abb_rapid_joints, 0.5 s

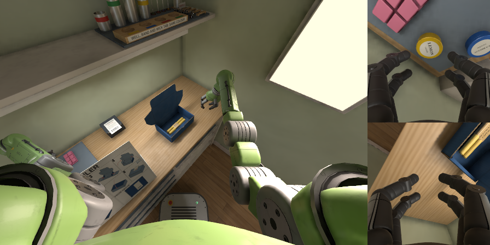R joints 1 28 50 23 48 -110 -53, 681 -158 1032, 17 20 -96, 1 98 21, 32, tips 19 -24 146, 18 24 147, -18 24 147, -18 -24 146. L joints 65 37 29 20 12 -82 -32, 314 802 940, -4 34 -94, -99 -12 0, 61, tips 19 39 147, 18 -38 146, -18 -38 147, -18 39 147. Torso joints 821. Base. Head 0 55. Camera 106 3 1656, 57 0 -82, 0 -100 0
T_ROB_R: MoveAbsJ [1.4,27.6,50.0,22.5,47.7,-110.2,-52.9], vmax, fine, tool0;
T_ROB_R: g_MoveTo 32.0;
T_ROB_R: Set_thumb [18.6,-23.7,146.5];
T_ROB_R: Set_index [18.4,24.2,146.6];
T_ROB_R: Set_middle [-18.4,24.4,146.5];
T_ROB_R: Set_ring [-18.4,-23.7,146.4];
T_ROB_L: MoveAbsJ [65.0,37.1,28.7,20.0,12.4,-81.6,-32.0], vmax, fine, tool0;
T_ROB_L: g_MoveTo 61.2;
T_ROB_L: Set_thumb [18.7,38.7,146.6];
T_ROB_L: Set_index [18.4,-38.5,146.4];
T_ROB_L: Set_middle [-18.4,-38.5,146.7];
T_ROB_L: Set_ring [-18.4,38.6,147.0];
Set_torso [820.7];
Set_base [0.0,0.0,0.0];
Set_head [0.0,55.1];

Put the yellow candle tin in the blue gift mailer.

T_ROB_R: g_MoveTo 32.3;
T_ROB_R: Set_thumb [18.6,-23.6,146.9];
T_ROB_R: Set_index [18.4,24.0,146.6];
T_ROB_R: Set_middle [-18.4,24.3,146.6];
T_ROB_R: Set_ring [-18.4,-23.1,146.6];
T_ROB_L: MoveAbsJ [65.2,40.4,23.0,18.7,10.5,-77.0,-33.1], vmax, fine, tool0;
T_ROB_L: g_MoveTo 71.1;
T_ROB_L: Set_thumb [18.7,43.7,146.6];
T_ROB_L: Set_index [18.4,-43.5,146.4];
T_ROB_L: Set_middle [-18.4,-43.5,146.7];
T_ROB_L: Set_ring [-18.4,43.6,147.0];
